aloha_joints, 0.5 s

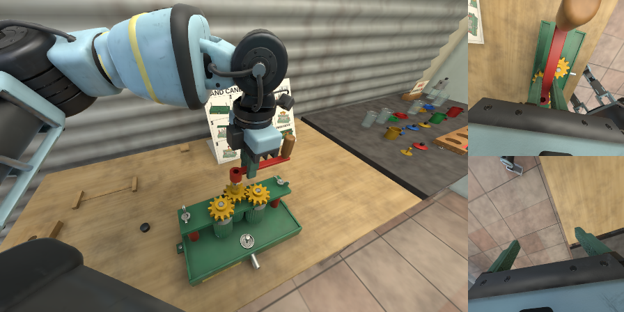R joints 2 135 38 93 129 -90 88, 491 -349 308, -1 -1 -100, 86 51 -1, 110. L joints 143 24 -93 103 -69 91 29, 453 66 219, 0 0 -100, -76 -65 -1, 17. Torso joints 363. Base. Head 17 41. Camera 210 25 471, 72 22 -66, 29 -96 0
[2.488, 0.420, -1.630, 1.805, -1.208, 1.591, 0.511, 0.16, 0.035, 2.361, 0.670, 1.619, 2.247, -1.567, 1.531, 1.00, 0.363, 0.000, 0.000, 0.000, 0.299, 0.719]

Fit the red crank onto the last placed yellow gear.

[2.472, 0.424, -1.634, 1.808, -1.226, 1.575, 0.500, 0.00, 0.035, 2.361, 0.670, 1.619, 2.247, -1.567, 1.532, 1.00, 0.363, 0.000, 0.000, 0.000, 0.298, 0.719]
